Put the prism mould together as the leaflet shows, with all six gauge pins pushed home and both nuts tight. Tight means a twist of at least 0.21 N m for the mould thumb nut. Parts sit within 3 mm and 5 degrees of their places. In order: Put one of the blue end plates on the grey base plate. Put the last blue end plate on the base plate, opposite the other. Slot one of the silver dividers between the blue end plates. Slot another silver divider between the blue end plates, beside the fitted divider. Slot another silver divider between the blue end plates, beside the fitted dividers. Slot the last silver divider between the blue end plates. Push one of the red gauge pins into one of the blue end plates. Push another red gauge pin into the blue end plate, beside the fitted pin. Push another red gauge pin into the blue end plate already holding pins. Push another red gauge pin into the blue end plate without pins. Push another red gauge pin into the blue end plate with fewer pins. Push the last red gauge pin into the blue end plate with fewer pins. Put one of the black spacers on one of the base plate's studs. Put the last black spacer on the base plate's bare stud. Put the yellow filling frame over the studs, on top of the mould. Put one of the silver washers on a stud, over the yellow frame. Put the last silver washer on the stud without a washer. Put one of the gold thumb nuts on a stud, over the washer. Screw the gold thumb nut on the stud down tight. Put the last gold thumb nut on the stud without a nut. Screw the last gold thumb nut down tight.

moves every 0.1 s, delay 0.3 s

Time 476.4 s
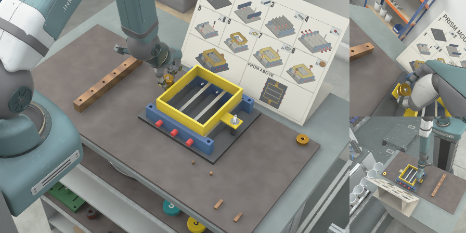C548 R492751506500600499558501582014t515527624i516567625m506544568e466613464

hold
hold
Rm500501498
hold
hold
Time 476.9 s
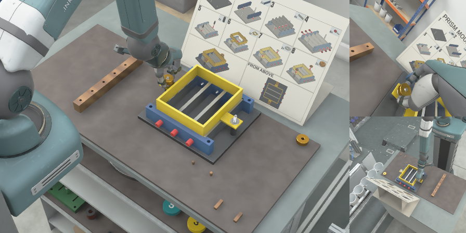C548 R492751506500600499558501582014t515527624i516567625m506544564e466613464

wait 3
Rt501511497i501489497m500500501
Rt500498500i500502500m500500502
Rt499495500i501505500m500500503
Rt494497500i507503500
Rt487502500i512499500m500500502
Rt484507500i515493500m500500502
Rt488509500i511492500
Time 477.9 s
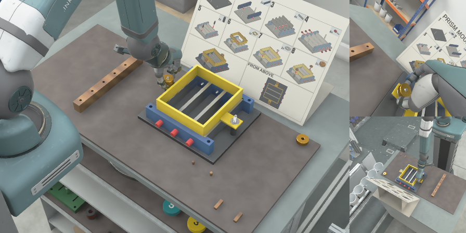C548 R492751506500600499558501582019t514524624i517570625m506545565e466613464

Rt497510500i503490499m500500502
Rt508513499i495487497
Rt513515498i491484495
Rt514509499i492488496
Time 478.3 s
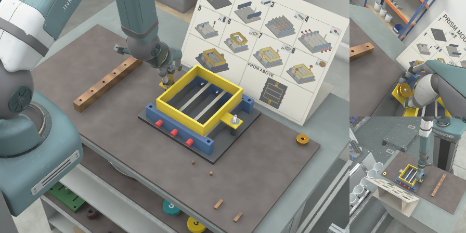C548 R492751506500600499558501582012t498529624i532565626m506545567e466613464

hold
Rt514509498i492488495
Rt514511497i492488495m500500501
Rt514512496i491488494
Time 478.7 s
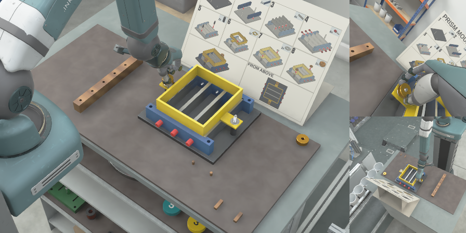C548 R492751506500600499558501582003t501535624i531560625m506545568e466613464

Rt515513495i492487494
R500500499t514515495i493486495
Rt512516495i495485495
Rt510518494
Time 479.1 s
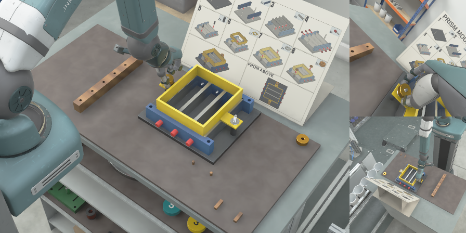C548 R492751506500600499558501582010t506529624i524564625m506545569e466613464

Rt504499500i498501500
Rt502497500i499504500
Rt501496500i499505500
Rt497497500i503503500
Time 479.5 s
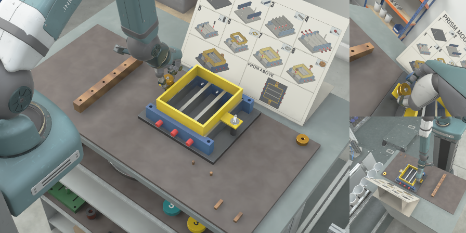C548 R492752506500600499558501582014t515527624i515566625m506545569e466613464

Rt489500500i510500500
Rt483505500i516495500
Rt484509500i515492500
Rt492510499i507491499
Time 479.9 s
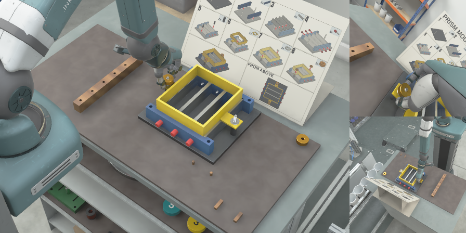C548 R492751506500600499558501582020t514523625i517571625m506545569e466613464

Rt504513499i498488498
Rt512515498i492485496
Rt512514498i491485495
Rt513509499i492488496
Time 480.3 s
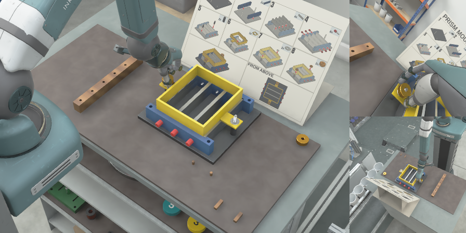C548 R492751506500600499558501582007t497532624i533562625m506545569e466613464

Rt514508499
Rt514509498i492488495
Rt515511496i492488494
Rt515512496i492487494
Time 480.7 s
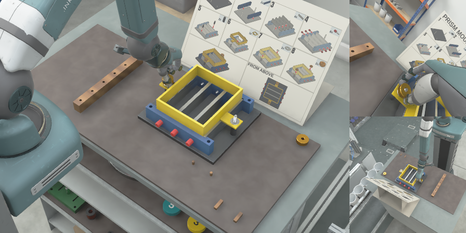C548 R492751506500600499558501582004t501534624i530561626m506545569e466613464

Rt515514495i493486494
Rt514516495i494485495
Rt513517495
hold
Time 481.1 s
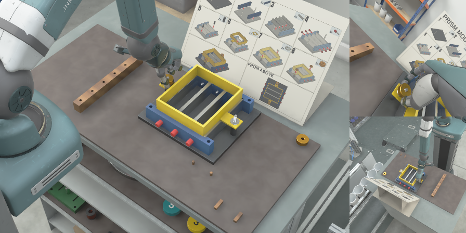C548 R492751506500600499558501582011t507529624i523564625m506545569e466613464

Rt504498500i498503500
Rt502495500i498505500
Rt499496500i500505500
Rt492498500i507502500
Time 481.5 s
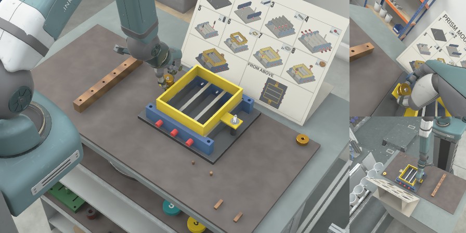C548 R492751506500600499558501582014t515527625i516566625m506545569e466613464

Rt485503500i514497500
Rt483508499i516492499
Rt489510499i511491499
Rt499511499i502490499
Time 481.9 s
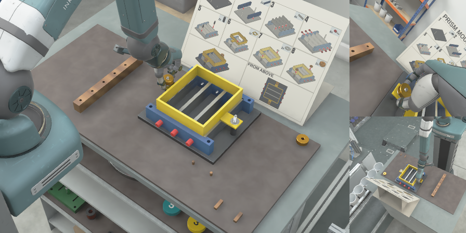C548 R492751506500600499558501582021t511523625i520571626m506545569e466613464

Rt509514499i494487497
Rt513515498i491484495
Rt514509499i492488496
Ri492488496
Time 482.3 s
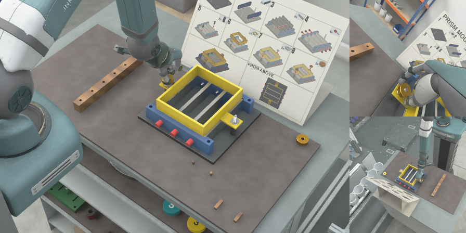C548 R492751506500600499558501582004t499534624i533560625m506545569e466613464

Rt513509498i491488495
Rt514511497i491488495
Rt515512496
Rt516513496i493487495
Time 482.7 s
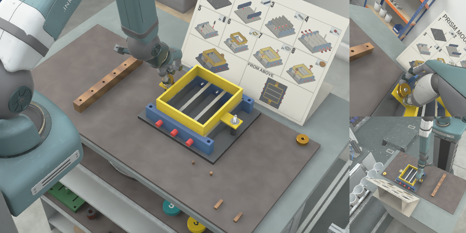C548 R492751506500600499558501582005t502533624i530561625m506545569e466613464

Rt516515495i494486494
Rt515516495i494485494
Ri496484495
Rt506499500i496502500
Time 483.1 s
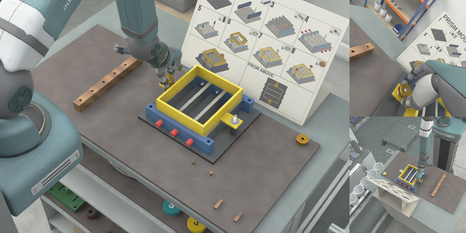C548 R492751506500600499558501582011t507529624i522564626m506545569e466613464

Rt505496500i498505500
R501500499500500500500t502495500i499505500
Rt496497500i505503500
Rt488501500i512499500
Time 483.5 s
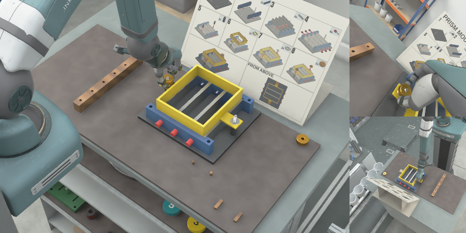C548 R492751506500600499558501582016t514526624i515567626m506545569e466613464

Rt483507500i516494500
Rt485509500i514492500
Rt494510499i505490499
Rt505513499i496487498
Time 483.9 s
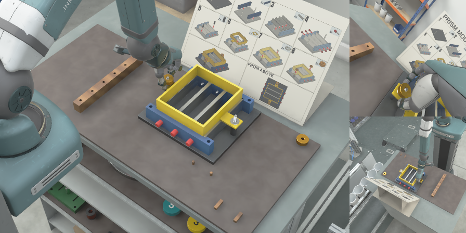C548 R492751506500600499558501582019t508523625i524570626m506545569e466613464

Rt512516498i491484495
Rt514509499i492487496
hold
Rt514509498i492488495
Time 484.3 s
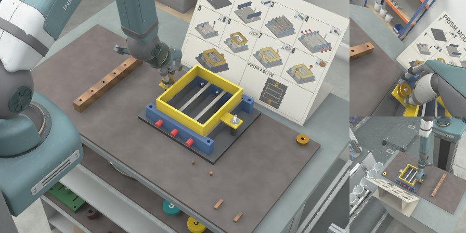C548 R492751506500600499558501582003t500535624i532560625m506545569e466613464

Rt514509498i491488495
Rt515510497i491488494
Rt516511496i492487494
Rt517513496i493487495
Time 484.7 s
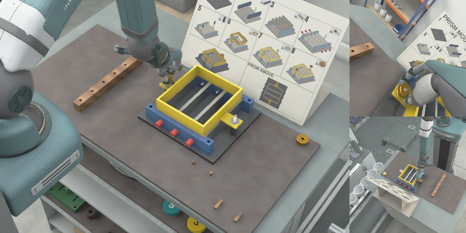C548 R492752506500600499558501582004t501534624i529561626m506545569e466613464

Rt517514496i494486495
Rt516516495
Rt511498501i496502500
Rt510496500i497504500
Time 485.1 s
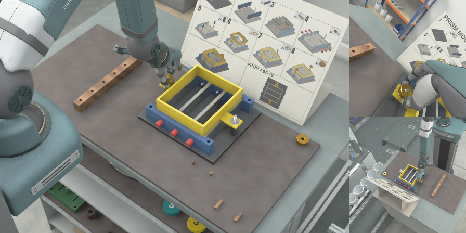C548 R492752507500600499557501582010t504530623i521564625m506545569e466613464

Rt508495500i498505500
Rt501497500i502503500
Rt491500500i509500500
Rt484504500i515496500
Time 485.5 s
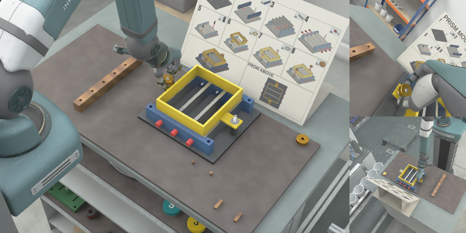C548 R492751506500600499557501582018t514524624i515569626m506545569e466613464

Rt483509500i515492500
Rt491510500i509491499
Rt502512499i500489498
Rt511515498i493485496
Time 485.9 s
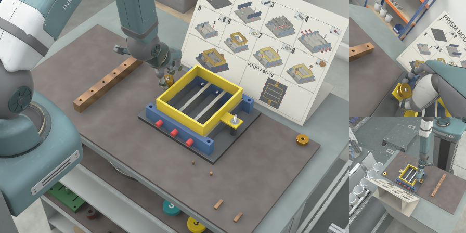C548 R492751506500600499558501582017t503525624i527569626m506545569e466613464

Rt512515498i490484495
Rt513508500i491487496
Rt514508499
Rt515509498i492487495
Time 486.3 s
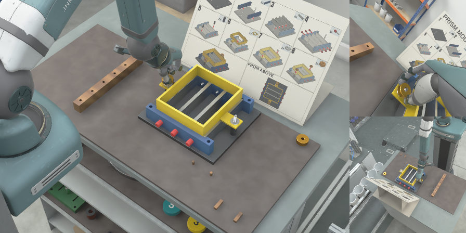C548 R492752506500600499558501582003t500535624i532560625m506545569e466613464

Rt517510497i492487494
Rt517511497i491487494
Rt518512496i492487494
Rt519512496i494487495
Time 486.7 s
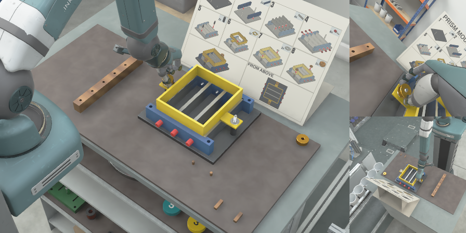C548 R492751507500600499558500582005t500533623i528562626m506545569e466613464

Rt519513496i496486495
hold
Rt515494502i496504500
Rt515492502i497507500
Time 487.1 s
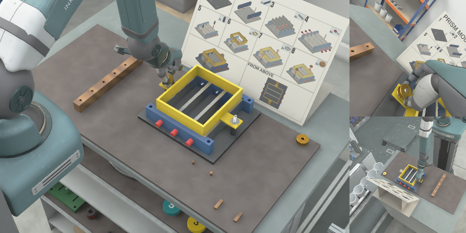C548 R492752507500600499557500582008t501531622i519564625m506545569e466613464

Rt513492502i499507500
Rt499498500i506503500
Rt487502500i513498500
Rt483507500i516493500
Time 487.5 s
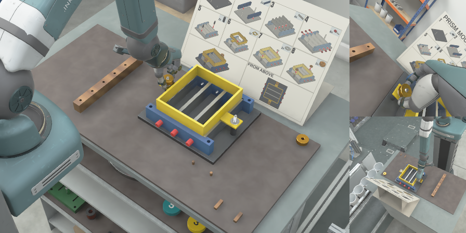C548 R492752506500600499557500582017t511525624i515568625m506545569e466613464

Rt487509500i512491500
Rt497511500i504490500
Rt507514499i495487497
Rt513516498i491484495
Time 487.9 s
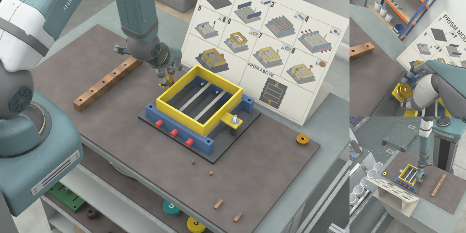C548 R492751506500600499558501582015t500527624i530567625m506545569e466613464

Rt514509499i492487496
Ri492488496
Rt514509498i491488495
Rt515510498
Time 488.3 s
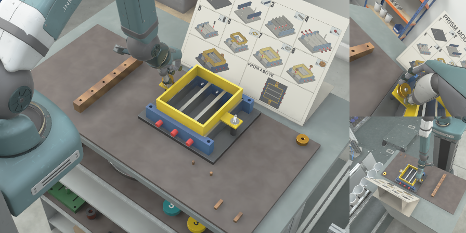C548 R492752506500600499558501582002t500535624i532560625m506545569e466613464

Rt517510497i492488494
Rt519511497i492488495
Rt520512497i492488495
Rt520513496
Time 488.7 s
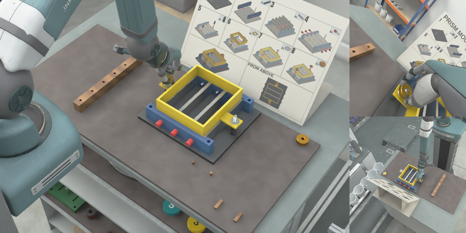C548 R492752507500600499557500582005t499533623i527561625m506545569e466613464

Rt521514496i496486495
Rt517513498i497487496
Rt515505500i498495498
Rt513495501i498505500
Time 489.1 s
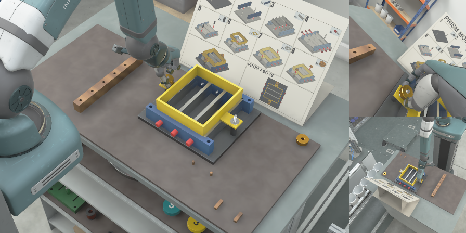C548 R491752507500600499557500582010t500530622i519564625m506545569e466613465

Rt513492501i498507500
Rt511495501i500505500
Rt502497500
Ri501501500
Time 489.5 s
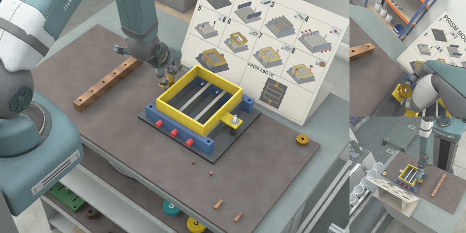C548 R492752506500600499557501582016t510525624i515568625m506545569e466613464

Rt499500500i501501500
Rt500500501i499500500m500500501
Ri499500500m500499504
Rm500499505
R500498500t499495500i500505500m500500502
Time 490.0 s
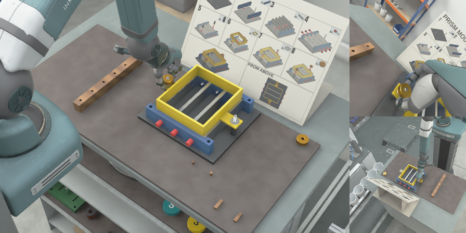C548 R492751506500600499558501582022t515522624i516572625m506545569e466613464

R503485499m500500502
R509470496500502500500t500495500i500504500
R526466488500506500500
R544470480500511500500
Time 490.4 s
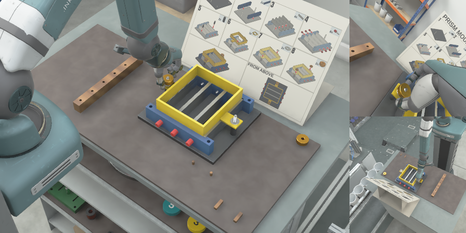C548 R492751506500600499558501582025t515520625i515574625m506544573e466613464

R557480475500514500500
R562489473500514500500
R563497471500514500500
R564503470500514500500
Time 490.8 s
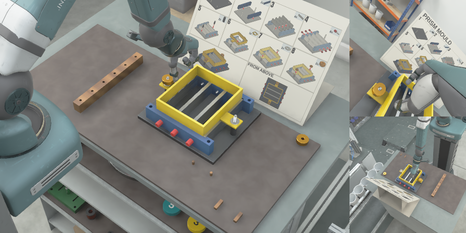C548 R505737500500600499567500575029t515516625i515577625m506544575e467603455

R564508470500513500500
R564511470500512499500
R563514470500511499500
R562518471500511499500
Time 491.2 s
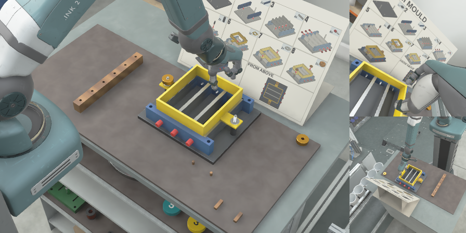C548 R531737489499600500581501559029t515516625i515577625m506544575e477605446

R558523473500510499500
R554527474500508499500
R546528478500507499500
R537526482500505499500
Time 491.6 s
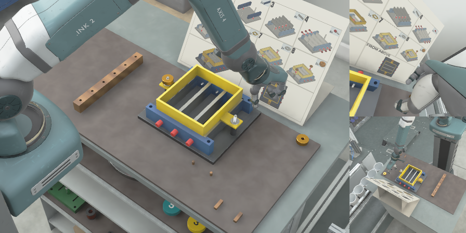C548 R557743477499600500589501545029t515516625i515577625m506544575e489615440

R528521486500504499500
R521516489500503499500
R512509493
R504504497
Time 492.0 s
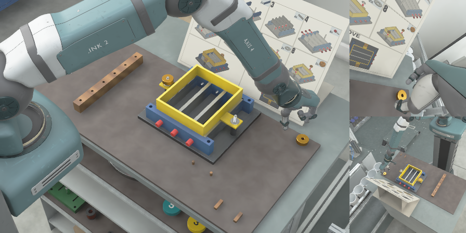C548 R574754469499600500593501537029t515516625i515577625m506544575e499630435

hold
hold
R499510499
R499520499
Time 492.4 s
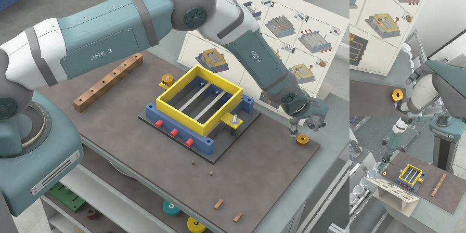C548 R579757466500600500594500535029t515516625i515577625m506544575e501636434

R500521500
R500516500
R500509500
R500503500
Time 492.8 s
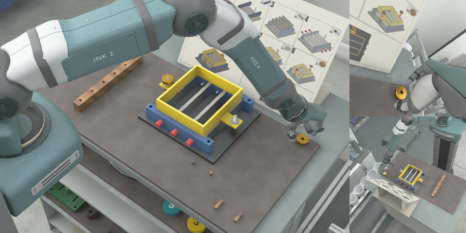C548 R578763466500600500594500535029t515516625i515577625m506544575e502639434

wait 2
Rt500507500i500495500
hold
Rt500506500i500495500
Rt500505500i500495500
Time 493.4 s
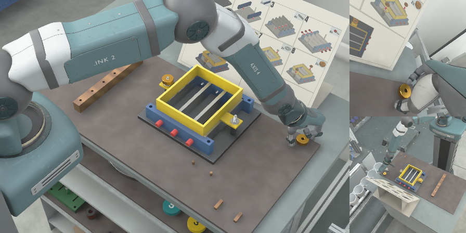C548 R579766466500600500594500535029t515516625i515577625m506544575e503643434

Rt500505500i500495500
Rt500500499i500495500
Rt500502499i500499500
Rt500507499i501495499m500500499
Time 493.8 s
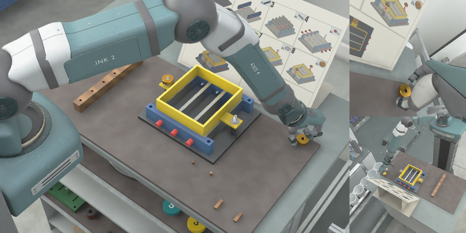C548 R579766466500600500594500535019t515523625i515571625m506544575e503643434

Rt501513498i502491498m500500497
Rt501514497i502488497
Rm500500497
Rt501513497i501486497m500500497
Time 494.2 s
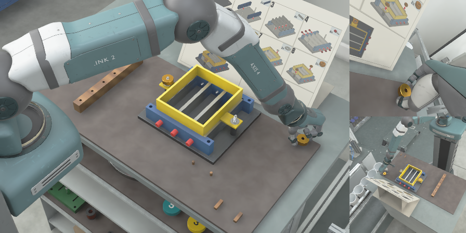C548 R579766466500600500594500535017t515525624i515569625m507544574e503643434

Rm500500497
Rm500500497
hold
R497492500i502487496m500500497
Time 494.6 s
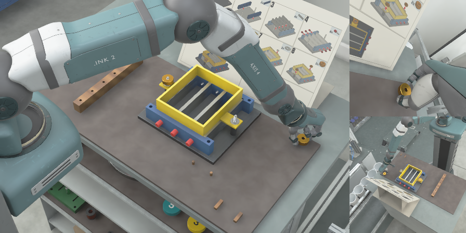C548 R579766466500600500594500535014t516527624i516568625m507544571e503643434

R493478500
R482468502500499500500m500500497
R466468504500497500500
R454472506500496500500m500501498
